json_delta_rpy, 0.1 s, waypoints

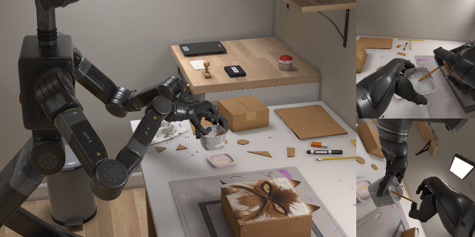R 535 -192 195, 65 -16 -74, 69 54 49, 14, tips 17 26 107, 17 67 108, 7 43 74, -10 41 65, -21 40 59. L 540 -126 140, 9 -69 -72, -99 -12 0, 83, tips 15 6 124, 21 -92 125, 4 -91 125, -13 -88 122, -27 -87 109. Camera 135 -1886 1031, 15 90 -42, 98 -18 -3

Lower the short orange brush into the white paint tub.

{"right": {"position": {"x": -8.4, "y": -32.6, "z": 14.3}, "rotation": {"roll": 0.0, "pitch": 0.1, "yaw": -0.1}, "grip": 0.16, "thumb": {"thumb_x": 0.0, "thumb_y": -2.5, "thumb_z": 0.0}, "index": {"index_x": 0.0, "index_y": 2.5, "index_z": 0.0}, "middle": {"middle_x": 0.0, "middle_y": 0.1, "middle_z": -0.4}, "ring": {"ring_x": 0.0, "ring_y": -0.5, "ring_z": 0.3}, "little": {"little_x": 0.1, "little_y": -0.4, "little_z": 0.4}}, "left": {"position": {"x": -11.1, "y": -0.2, "z": -5.6}, "rotation": {"roll": 0.1, "pitch": 0.3, "yaw": 0.0}, "grip": 0.72, "thumb": {"thumb_x": 0.8, "thumb_y": -10.0, "thumb_z": 2.0}, "index": {"index_x": -0.1, "index_y": 7.8, "index_z": 0.3}, "middle": {"middle_x": 0.0, "middle_y": 4.2, "middle_z": -0.4}, "ring": {"ring_x": 0.4, "ring_y": 0.9, "ring_z": 0.1}}}
